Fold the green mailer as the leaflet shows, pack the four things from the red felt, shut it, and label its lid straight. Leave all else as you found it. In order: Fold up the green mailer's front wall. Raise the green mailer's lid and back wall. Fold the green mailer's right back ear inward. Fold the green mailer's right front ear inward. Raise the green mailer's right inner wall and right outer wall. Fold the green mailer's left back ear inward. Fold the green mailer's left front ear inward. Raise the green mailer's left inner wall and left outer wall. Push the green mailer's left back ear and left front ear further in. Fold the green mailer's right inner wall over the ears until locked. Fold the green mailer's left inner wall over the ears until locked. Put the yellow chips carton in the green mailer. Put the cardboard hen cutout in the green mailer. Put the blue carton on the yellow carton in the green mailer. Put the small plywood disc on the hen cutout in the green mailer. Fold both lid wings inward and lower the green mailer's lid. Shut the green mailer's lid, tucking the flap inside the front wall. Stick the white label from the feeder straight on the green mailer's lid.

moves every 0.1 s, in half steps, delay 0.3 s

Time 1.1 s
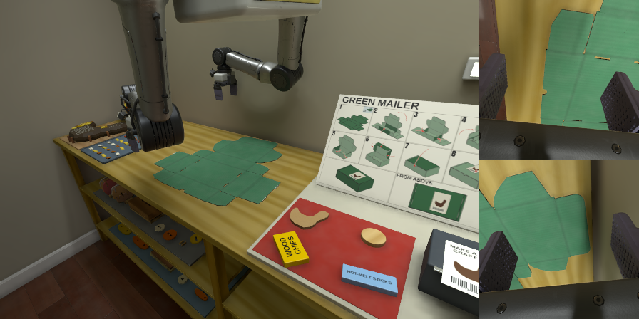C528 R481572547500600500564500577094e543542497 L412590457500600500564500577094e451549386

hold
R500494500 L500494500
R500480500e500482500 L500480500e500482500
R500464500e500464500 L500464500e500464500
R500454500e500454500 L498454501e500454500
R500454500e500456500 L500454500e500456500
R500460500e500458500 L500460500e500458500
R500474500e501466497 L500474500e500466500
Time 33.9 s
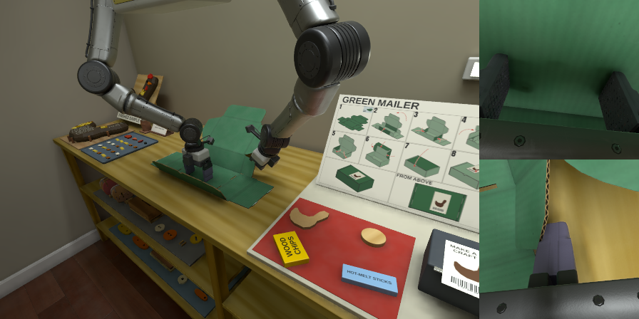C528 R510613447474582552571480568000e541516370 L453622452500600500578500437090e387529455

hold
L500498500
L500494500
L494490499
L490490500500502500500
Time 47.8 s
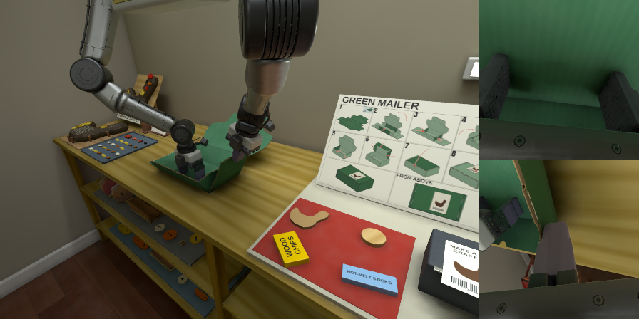C528 R496591423471592526570539439003e516498347 L448623451500600500576500435090e382527455

R471472522480502477500 L498498504
R459488528482502481515 L496480508500500500465
R450500534487500485500 L495444513500500500500
R448508533490500490513 L492418517500502500460
R446512532492500491500 L490408524501506497500e446478510
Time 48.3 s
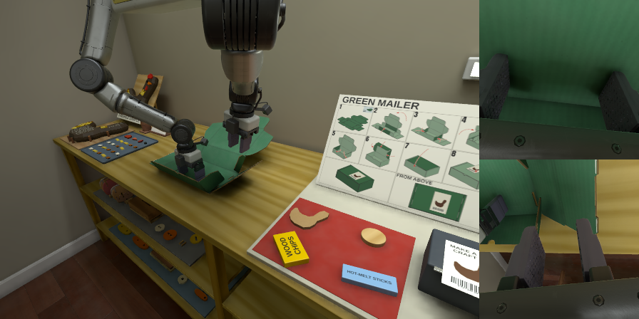C528 R494582424487598511574517436038e503497346 L447622451500600500575500434088e382527455

R446514532492500491516 L489412530501514497470
R444516535493500493500 L484434540500530493500
R443520534493500493520 L482460548499546488480
R435532537 L479478558502558484500
R428546539498500497511 L476486560502564484490
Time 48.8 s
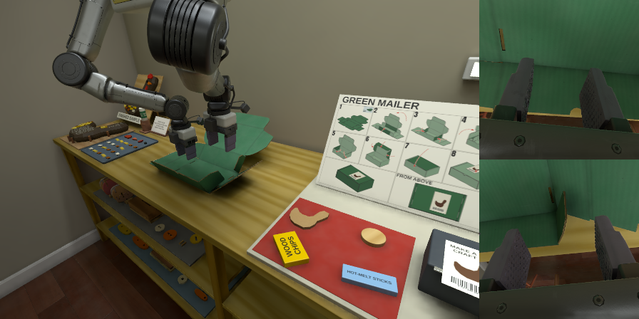C528 R480585432497600503575504435069e482503355 L445601457502600500570499429043e370522456

R428560539 L477490559502568484500
R430570536 L477492559500568483492
R448584526 L477492559500568483500
R465594516 L476492557500568483495
R484594508 L476492557500568483500
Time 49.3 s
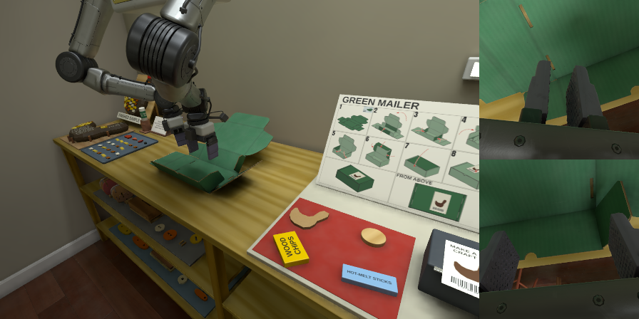C528 R460598442501600500576499434090e466511372 L438595474516599496515493401012e355520487

R495586503 L476490557500566483495
R498566501 L476490557500564483500
R500544500 L479492551500560486500
R499524498 L483494538500546490500
R501512497 L488496525500530493500
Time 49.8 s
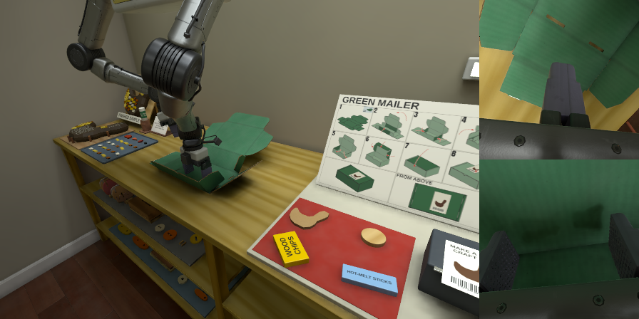C528 R455619445501600500576499434090e467518383 L432593487525596485460496408000e351513511

L492500510499516496500
hold
L500500500
hold
L502500503500498500500
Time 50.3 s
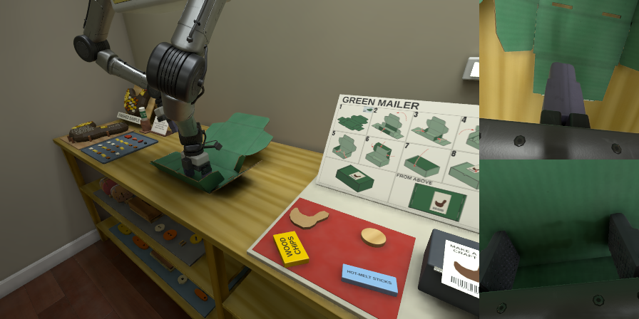C528 R455622445500600500576500434089e467521386 L429592494526594477434500425000e350506527

L505506514499494498500
L510514529497488495500
L522528553492478488500
L529540572490468482500
L533546584489462481500
L533550581490464482500
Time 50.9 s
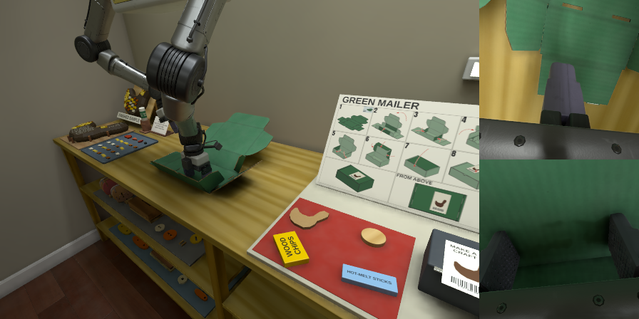C528 R455622445500600500576500434089e467521386 L431595500532592477441501419000e351506528

L532558561493472486500
L526562531495484489500
L525558498502498492500
L524546471512514492500
L517524450519526492500
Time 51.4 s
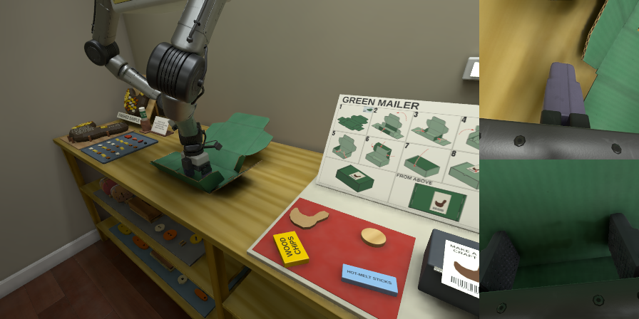C528 R455622445500600500576500434089e467521386 L439610517551584482465501406000e360511532

L505500446522532490500
L488482443521532488500
L477478434517532489500
L482482420512526492500
L498484426508518494500
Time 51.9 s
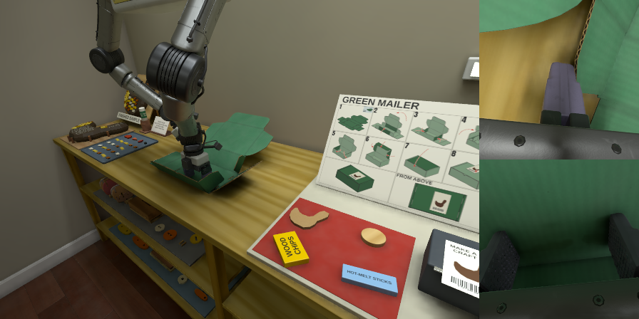C528 R455622445500600500575500434090e468520386 L442613508555582484447519417000e361517524

L517488428503510498500
L531494435
L539498444
L543502454
L542506469
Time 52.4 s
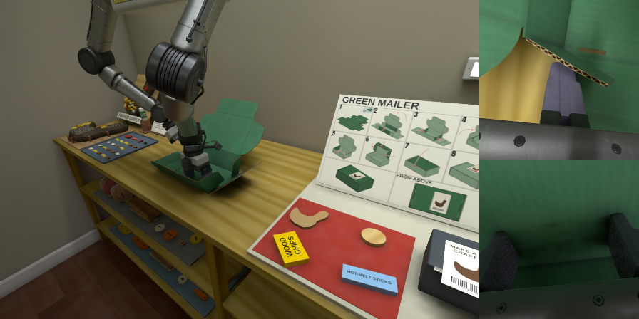C528 R455622445500600500575500434090e467520386 L443610490555581481437526427000e358519513

L535506481
L518504490
L492500496498500501500
L458496499496500505500
L432492503494500509500
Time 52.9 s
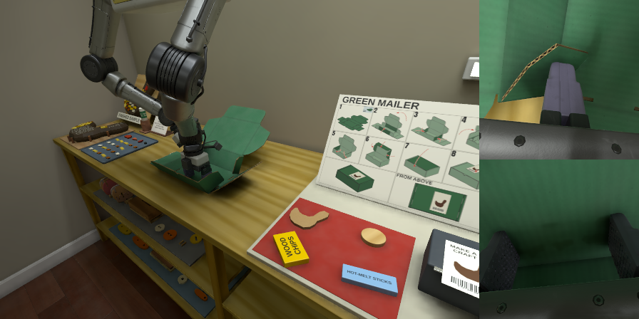C528 R455622445500600500575500434090e467520386 L452611482555581481437526427000e363524506

L412490509494500516500
L404490515496498522500
L397492519499496527500
L396494518503498529500
L401498514506498530500
